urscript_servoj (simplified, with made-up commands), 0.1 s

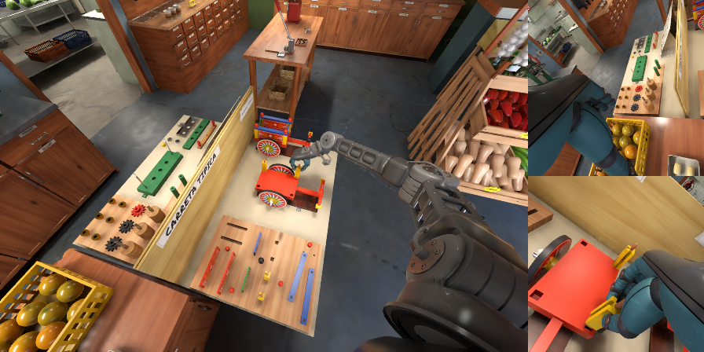R joints 4 64 -16 66 102 -46 -59, 479 -595 1052, 0 0 -100, 91 42 0, 16, tips 17 30 124, 24 61 125, 8 60 126, -11 43 56. L joints 37 78 6 113 98 -97 2, 420 401 1542, 0 0 -100, -88 47 0, 96, tips 15 12 123, 21 -106 124, 4 -106 125, -13 -107 122. Torso joints 730. Base. Head -48 55. Camera 209 -54 1804, 39 -43 -81, -74 -67 0
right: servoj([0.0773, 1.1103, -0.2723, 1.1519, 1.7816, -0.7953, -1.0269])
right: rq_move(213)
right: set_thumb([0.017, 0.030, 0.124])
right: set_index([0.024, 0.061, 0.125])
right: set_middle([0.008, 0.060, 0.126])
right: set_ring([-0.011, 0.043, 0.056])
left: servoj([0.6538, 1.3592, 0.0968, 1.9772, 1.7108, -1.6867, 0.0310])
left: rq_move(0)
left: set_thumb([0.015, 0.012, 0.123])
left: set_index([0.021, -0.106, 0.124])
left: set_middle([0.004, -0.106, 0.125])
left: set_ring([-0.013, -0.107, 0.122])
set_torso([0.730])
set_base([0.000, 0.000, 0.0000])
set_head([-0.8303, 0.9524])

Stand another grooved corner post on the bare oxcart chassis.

right: servoj([0.0765, 1.1115, -0.2721, 1.1532, 1.7804, -0.7935, -1.0248])
right: rq_move(252)
right: set_thumb([0.020, 0.060, 0.111])
right: set_index([0.022, 0.047, 0.119])
right: set_middle([0.005, 0.043, 0.117])
set_base([0.000, 0.000, 0.0002])
